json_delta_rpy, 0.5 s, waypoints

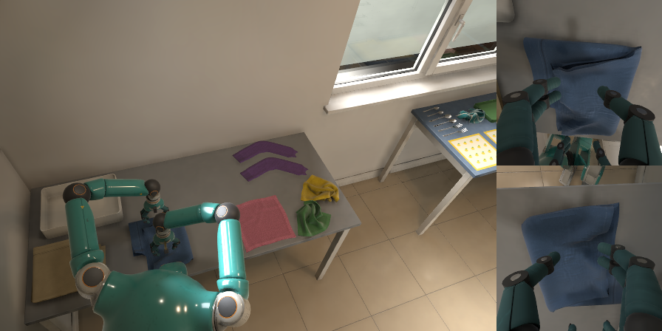R 323 126 93, -3 5 -100, -50 86 5, 56, tips 0 -38 145, 12 35 147, -12 36 147. L 461 220 114, -3 6 -100, 49 -87 -7, 55, tips 0 37 146, 12 -36 147, -12 -36 147. Base. Camera -356 -276 1567, 65 6 -76, 17 -98 7

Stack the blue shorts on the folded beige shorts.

{"right": {"position": {"x": 44.9, "y": -82.0, "z": -8.5}, "rotation": {"roll": 4.4, "pitch": 2.7, "yaw": 0.1}, "thumb": {"thumb_x": 0.0, "thumb_y": 0.5, "thumb_z": 0.2}, "index": {"index_x": 0.0, "index_y": 0.3, "index_z": -0.1}, "middle": {"middle_x": 0.0, "middle_y": 0.5, "middle_z": 0.0}}, "left": {"position": {"x": 47.9, "y": -85.5, "z": -29.4}, "rotation": {"roll": 4.8, "pitch": 2.4, "yaw": 0.1}, "thumb": {"thumb_x": 0.0, "thumb_y": 0.3, "thumb_z": 0.0}, "index": {"index_x": 0.0, "index_y": -0.4, "index_z": 0.0}, "middle": {"middle_x": 0.0, "middle_y": -0.4, "middle_z": 0.0}}}
